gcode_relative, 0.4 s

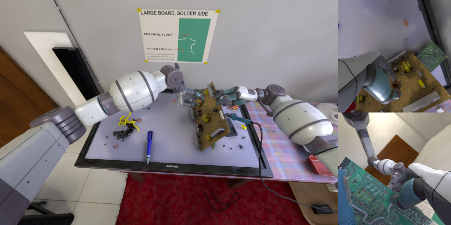R 697 -262 806, 8 80 -60, -6 60 80, 0, tips 21 51 152, 29 68 153, 6 69 153. L 744 -169 766, 4 -92 -38, 0 -38 93, 13, tips 22 -34 153, 24 -80 155, 8 -56 78. Base. Head 0 52. Camera 231 -1 1316, 62 0 -78, 0 -100 0

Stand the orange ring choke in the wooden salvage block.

T2 G91 G1 X6.7 Y27.0 Z3.4 A0.8 B-5.8 C-7.9 S0.0
